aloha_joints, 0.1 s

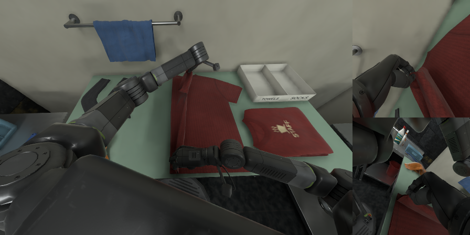R joints 53 36 -90 129 77 -34 -27, 172 63 64, -16 37 -91, -24 88 40, 0, tips 14 50 120, 22 50 124, 3 56 125, -13 49 121, -28 51 109. L joints 70 16 -59 67 15 -82 38, 680 169 151, 11 36 -93, -99 -6 -14, 0, tips 17 -47 121, 21 -59 126, 4 -55 125, -12 -51 122, -28 -53 109. Torso joints 299. Base. Head 20 54. Camera 78 25 577, 52 20 -83, 34 -94 -1
[1.217, 0.272, -1.028, 1.175, 0.261, -1.431, 0.667, 0.00, 0.017, -0.047, 0.121, 0.021, -0.059, 0.126, 0.004, -0.055, 0.125, -0.012, -0.051, 0.122, -0.028, -0.053, 0.109, 0.932, 0.633, -1.577, 2.244, 1.338, -0.595, -0.464, 0.00, 0.014, 0.050, 0.120, 0.022, 0.050, 0.124, 0.003, 0.056, 0.125, -0.013, 0.049, 0.121, -0.028, 0.051, 0.109, 0.299, 0.000, 0.000, 0.000, 0.349, 0.947]

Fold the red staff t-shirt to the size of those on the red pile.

[1.242, 0.335, -1.003, 1.245, 0.321, -1.474, 0.648, 0.00, 0.019, -0.065, 0.112, 0.020, -0.041, 0.119, 0.005, -0.048, 0.121, -0.012, -0.050, 0.122, -0.028, -0.053, 0.109, 0.936, 0.596, -1.564, 2.265, 1.242, -0.640, -0.345, 0.00, 0.018, 0.066, 0.111, 0.020, 0.039, 0.119, 0.004, 0.048, 0.121, -0.013, 0.049, 0.121, -0.028, 0.051, 0.109, 0.300, 0.000, 0.000, 0.000, 0.348, 0.947]
